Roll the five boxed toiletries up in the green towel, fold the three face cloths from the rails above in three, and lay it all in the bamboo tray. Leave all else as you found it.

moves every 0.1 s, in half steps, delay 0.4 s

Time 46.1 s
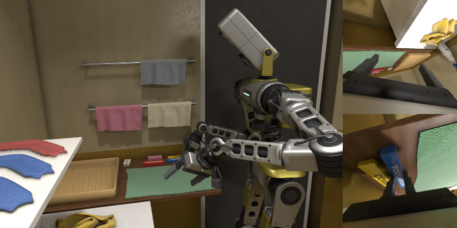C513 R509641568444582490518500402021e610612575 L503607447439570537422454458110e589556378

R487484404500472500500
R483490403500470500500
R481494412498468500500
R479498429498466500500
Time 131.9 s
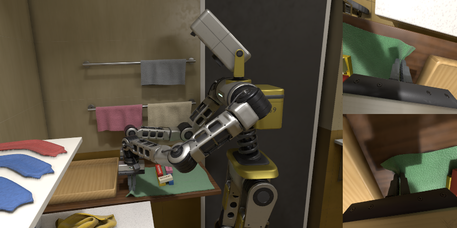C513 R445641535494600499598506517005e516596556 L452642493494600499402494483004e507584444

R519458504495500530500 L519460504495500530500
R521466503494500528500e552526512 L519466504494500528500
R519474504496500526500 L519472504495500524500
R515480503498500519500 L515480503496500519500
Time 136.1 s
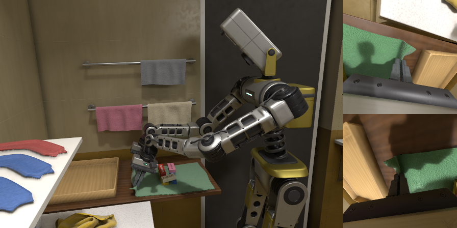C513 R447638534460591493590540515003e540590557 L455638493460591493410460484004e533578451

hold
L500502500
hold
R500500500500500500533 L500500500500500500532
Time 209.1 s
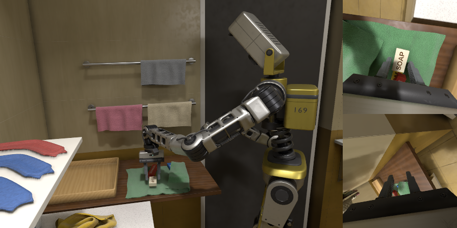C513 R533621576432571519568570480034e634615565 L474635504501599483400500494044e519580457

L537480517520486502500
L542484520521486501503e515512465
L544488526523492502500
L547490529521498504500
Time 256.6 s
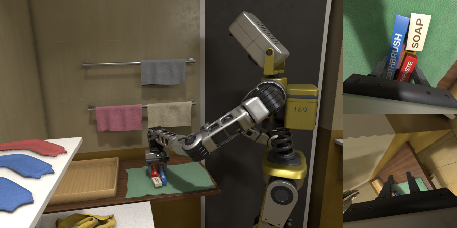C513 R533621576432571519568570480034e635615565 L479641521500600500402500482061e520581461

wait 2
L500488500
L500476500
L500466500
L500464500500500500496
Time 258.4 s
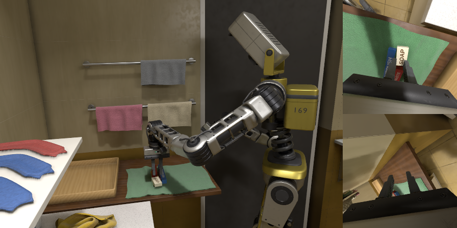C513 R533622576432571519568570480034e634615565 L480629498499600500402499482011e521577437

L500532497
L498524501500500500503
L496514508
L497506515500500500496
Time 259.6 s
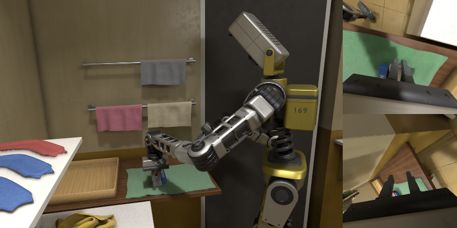C513 R533621576432571519568570480034e634615565 L479637493500600500402500482010e523579436

L526448513505500509500
L526452520507500515504
L527460527508500517500
L525468531507500515500
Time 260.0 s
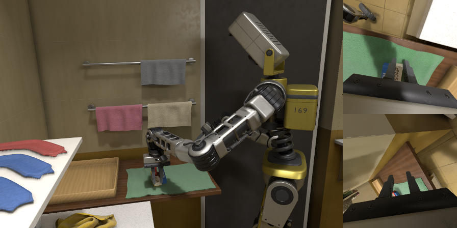C513 R533621576432571519568570480034e634615565 L482631491500600500402500482025e523576432

L523476528506500511500
L516484520505500506500
L509492511503500503500
L503496503501500502503
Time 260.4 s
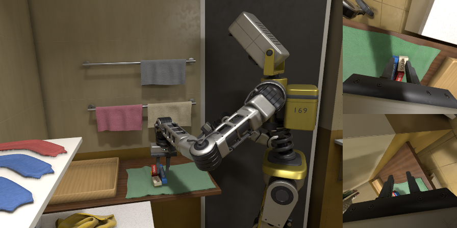C513 R533621576432571519568570480034e634615565 L487622495491599504402492482029e524575429

L500500500
hold
hold
hold
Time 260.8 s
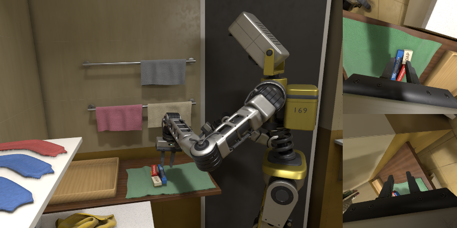C513 R533621576432571519568570480034e634615565 L490618500485599508403486481029e524576429

B500500504
B500500515
B500500530
R499500498 B500500545
L500500497 B500500557
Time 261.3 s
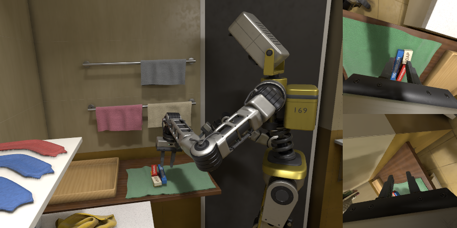C513 R533621576432571519568570480034e634615565 L490618500485599508403486481032e524576429

R499500498 L501500497500498500500 B500500566
B500500571
B500500572
B500500569
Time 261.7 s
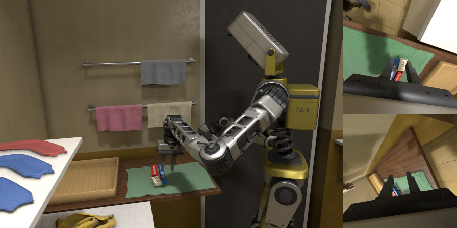C513 R526622567431571512570570487034e630615566 L492618487484599506405486471032e531576422

B500500563
B500500553
B500500540
B500500525
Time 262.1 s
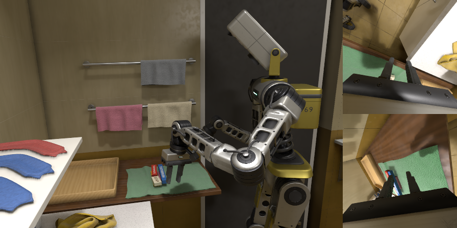C513 R514622544430571496571570504034e614615567 L500618458483598502415486449032e555576403

R500500502 B501500510
L498500502 B510500501
B525500499
R496502501 B541500500
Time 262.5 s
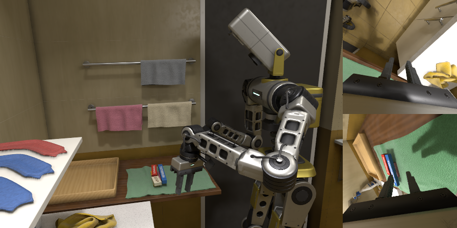C513 R510622530431571487570570513034e606615567 L507618443483598500422486439032e569576396

B551500500
L498500500500502500500 B555500500
B553500501
L500500500 B544500501
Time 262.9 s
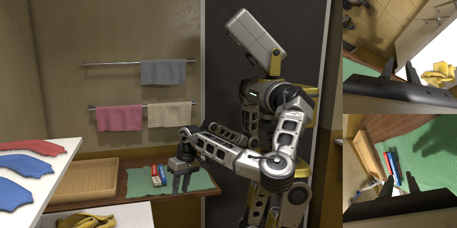C513 R504621530431571486570571513034e602615567 L501618443482598500422486439032e565576396

B530500501
B513500500
hold
hold
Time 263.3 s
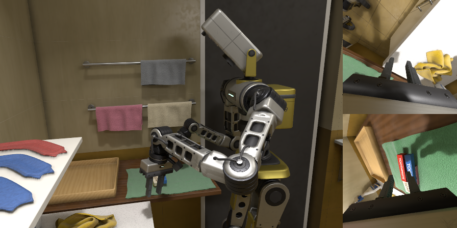C513 R481622530431571486570570513034e579615566 L477618443483598500422486439032e542576395

hold
hold
hold
hold
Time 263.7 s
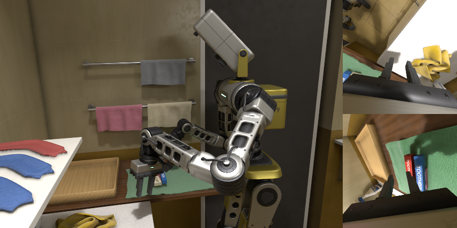C513 R476621529431571486570570513034e571615566 L472618442482598500422486439032e534576395

R490500502501500496500 L495500524498504500500
R479502505503500493500 L488502550497508503500
R465504508502500489500 L481504574497512503500
R459504509501500485500 L478504589495514503500
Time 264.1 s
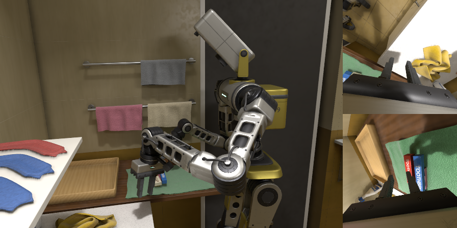C513 R476621529431571486570570513034e571615566 L472618442482598500422486439032e535576395

R455504510502500483500 L477506599493516504500
R455506510504500483500 L475508602493518506500
R455506510504502481500 L474510596495518505500
R457506509504502481500 L472512588495518505500
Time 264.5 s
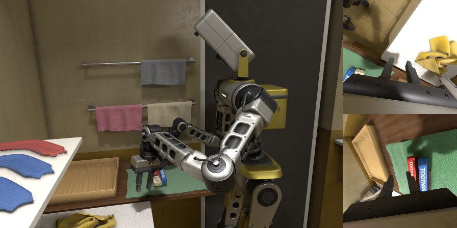C513 R470622530435575487574566513034e565615565 L469619454481598499418484445032e529578401

R460506507504500481500 L472514578493520506500
R464506506504500483500 L474512569493520506500
R466506503504500483500 L476514558493518506500
R468508503504500481497 L478516548493518506500
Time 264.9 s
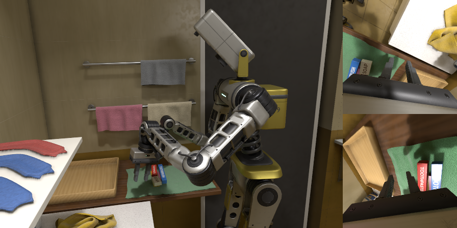C513 R461623533446584490582555514034e550613563 L464620475478597497412478457032e518581417

R469510501502500481500 L479516535495518505500
R473510500502500483500e457476481 L480516523495518503500
R477512499504500481500 L484518512497514497500
R479514496506500478500 L486520503502508489500
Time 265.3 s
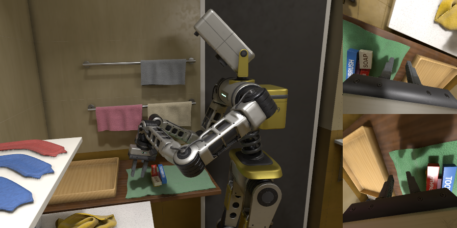C513 R453625534458591493589542516034e538609560 L459624489473596495408473471032e511581430

R481520496505500476500 L485524499504504483500
R485526497505500476500 L487526497504502479500
R487526497504500479500 L487524497504500479500
R489524498502500481500 L487522499504500481500
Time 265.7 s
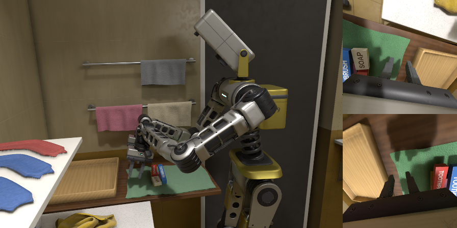C513 R447627534472596495594528517031e528603557 L455627493473596495405473482032e509580436

R494518499503502487500 L489518498503500485500
R496512501502500491500 L493512497502500489500
R498506498501500496500
L498502500
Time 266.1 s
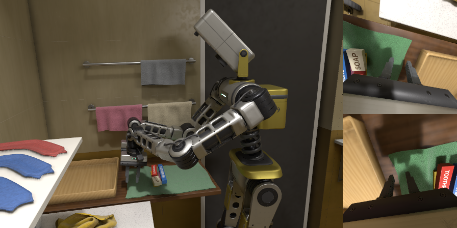C513 R444633533489599498598511518031e518596554 L452633493488599498402488483032e508579441

hold
L500500500
hold
hold
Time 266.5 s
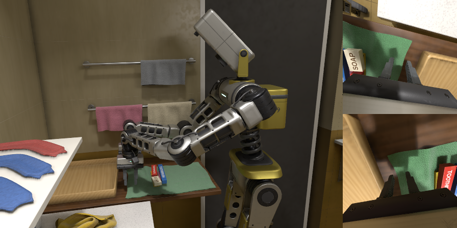C513 R443635533495600499598505517031e515592553 L450635492495600499402495483032e507578444

R502500502
hold
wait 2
R500506500500500498500 L500506500502500498500
R502512500 L502510500
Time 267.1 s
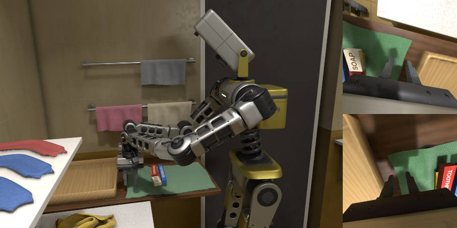C513 R443635533495600499598505517031e515593553 L450635492494600499402494483032e507578444

R504516499501500496500 L502516502501500496500
R504520501501500496500 L502520502501500496500
R504520501501500496500 L502522502501500496500
R504520501501500496500 L504520499501500496500
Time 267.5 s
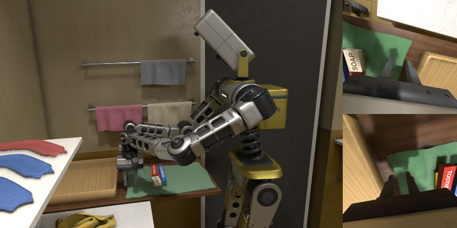C513 R444636533496600499598505517031e515593553 L450636492495600499402495483032e507578445

R502516500 L502516500501500496500
R502510500500500498500 L500512500
L500504502
hold
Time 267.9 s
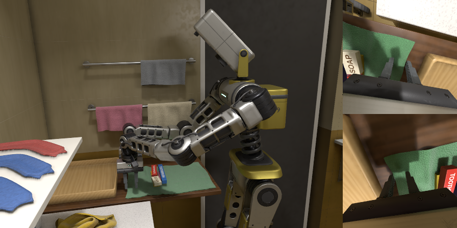C513 R445640533499600500599501517031e515592553 L451640493499600500402499483032e507578446

R500500500 L500500500
hold
hold
R500502500 L500502500
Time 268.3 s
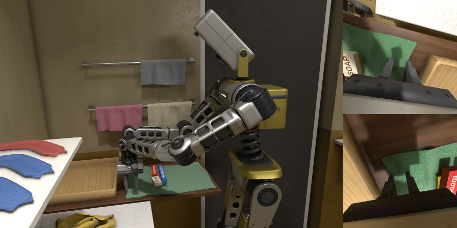C513 R445642533500600500599500517031e514592552 L451642493500600501402500483032e507579448

R500506500 L500504500
R500508500 L500506500
R500508500500500500495 L500506500500500500494
hold
L500504500500500498493
hold
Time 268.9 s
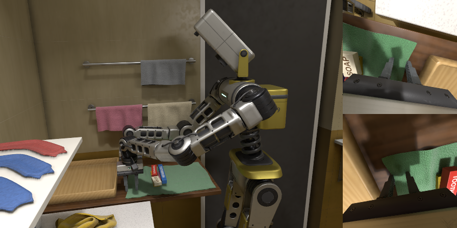C513 R445642533500600500599500517031e514592552 L451642493500600501402500483032e507579448

R500508500500500498494 L500504500500500500495
hold
R500508500500500500494 L500504498500500500494
hold
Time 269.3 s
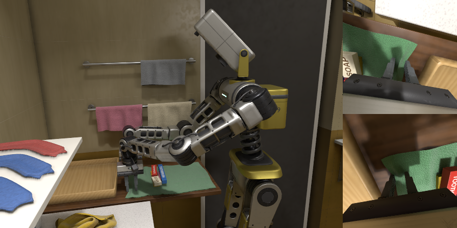C513 R445642533500600500599500517026e514592552 L451643493500600501402501483026e507579448

R500508502500500500495 L500506498500500500495
hold
R500508502500500500497 L500504498498500500497
hold
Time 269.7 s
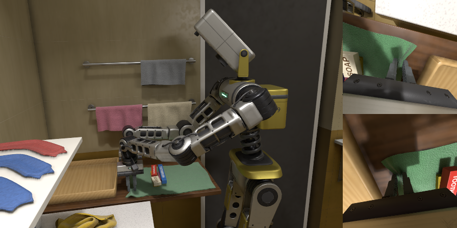C513 R445642533500600500599500517015e514592552 L452643493500600501402500483015e507579448

L498506498500500498495
hold
R500510500500500498495 L498504498
hold
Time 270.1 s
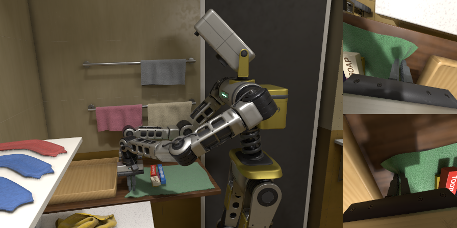C513 R445642533500600500599500517006e514592552 L452643493500600501401500483006e507579448

R500508500
hold
hold
hold
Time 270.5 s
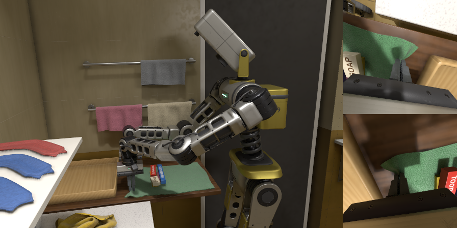C513 R445642533500600500599500517003e514592552 L452643493501600501401501483003e507579449

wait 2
R500504500499500506500 L500500498497500507500
R502498500499500513500 L500494498497498513500
R504490501498500519500 L504484499496498519500
R504480501497500523500 L506476501495500524500
R509472502496500528500 L511472502494500528500
R513468503494500530500 L513468501494500530500
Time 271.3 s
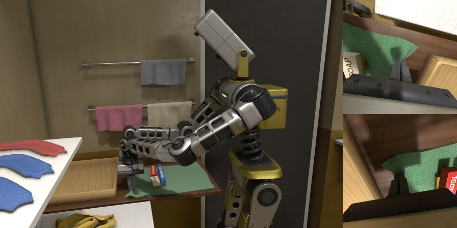C513 R445642533496600499598504517003e516594553 L451642493496600499402496482003e508580446

R517464502495500532500 L517462502495500532500
R519460504495500532500 L521460504495500532500
R524462505494500530500 L526462505494500530500
R530464506494500530500 L530464506494500530500
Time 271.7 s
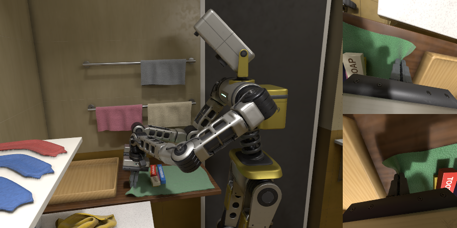C513 R446637533479598497596521517003e523600556 L453637493479598496404479483003e510582440

R538466506496500528500 L536466506494500528500
R544470507495500526500 L544470507495500524500
R545478509496500521500e569520516 L547478508496500521500
R547486508496500517500 L547486510496500519500
